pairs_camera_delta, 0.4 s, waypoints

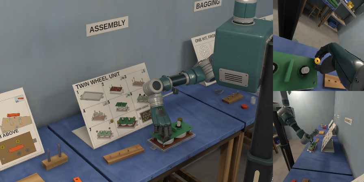R 120 201 1641, 0 89 45, 33 42 -84, 19, tips 15 30 125, 24 64 125, 7 63 125, -10 41 60, -22 41 54. Base. Camera 980, 1 -89 -45

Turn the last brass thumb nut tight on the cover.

position x=+1 y=+0 z=-1 rotation rx=-0.2 ry=+49.3 rz=+25.1 grip=-14 thumb thumb_x=+1 thumb_y=+8 thumb_z=-2 index index_x=-1 index_y=-2 index_z=-1 middle middle_x=-1 middle_y=-2 middle_z=-1 ring ring_x=+0 ring_y=+0 ring_z=+0 little little_x=+0 little_y=+0 little_z=+0 | base forward=+0 left=+0 turn_left=+0.0
